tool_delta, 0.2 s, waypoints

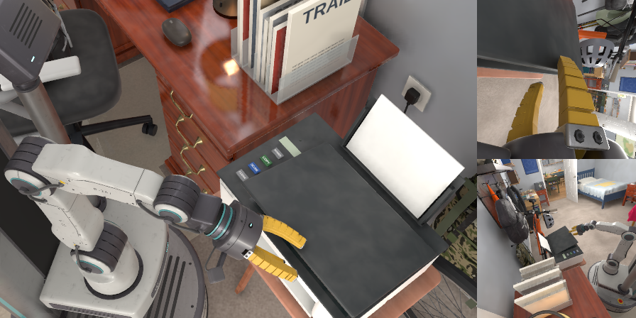R 100 879 340, 81 53 -24, 51 -85 -15, 51. Camera 998, 0 84 54, 100 0 0

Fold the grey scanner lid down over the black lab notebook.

R493502492500498501515
